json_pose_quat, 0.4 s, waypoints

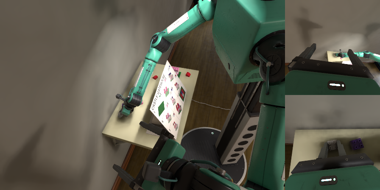R 674 -138 21, 57 -15 -81, -25 -97 1, 31. L 537 422 635, 65 -68 -34, -61 -73 30, 110. Base. Camera 491 637 1065, 1 -66 -75, -99 7 -8
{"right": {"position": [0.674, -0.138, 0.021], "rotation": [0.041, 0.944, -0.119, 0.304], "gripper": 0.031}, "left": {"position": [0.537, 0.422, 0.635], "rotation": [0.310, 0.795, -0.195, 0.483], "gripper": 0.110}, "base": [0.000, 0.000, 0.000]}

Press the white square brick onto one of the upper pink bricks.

{"right": {"position": [0.667, -0.146, 0.043], "rotation": [0.040, 0.946, -0.123, 0.296], "gripper": 0.020}, "left": {"position": [0.537, 0.421, 0.635], "rotation": [0.309, 0.795, -0.196, 0.483]}}
